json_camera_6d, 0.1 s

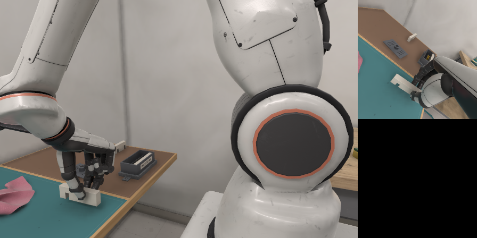R -248 186 547, -1 97 24, 28 -23 93, 12, tips 22 49 176, 34 83 178, 9 83 178, -13 58 85, -30 57 77. Base. Camera 1190, 0 -97 -23
{"arm": {"position": [-0.248, 0.186, 0.547], "rotation": [-0.960, -0.073, 0.272, 0.282, -0.225, 0.933], "gripper": 0.012, "thumb": [0.022, 0.049, 0.176], "index": [0.034, 0.083, 0.178], "middle": [0.009, 0.083, 0.178], "ring": [-0.013, 0.058, 0.085], "little": [-0.030, 0.057, 0.077]}, "base": [0.000, 0.000, 0.000]}

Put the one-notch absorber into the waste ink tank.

{"arm": {"position": [-0.248, 0.141, 0.538], "rotation": [-0.966, -0.092, 0.241, 0.256, -0.232, 0.938], "gripper": 0.000, "thumb": [0.022, 0.061, 0.173], "index": [0.033, 0.077, 0.176], "middle": [0.009, 0.077, 0.176], "ring": [-0.015, 0.058, 0.082], "little": [-0.030, 0.058, 0.074]}, "base": [0.000, 0.000, 0.000]}
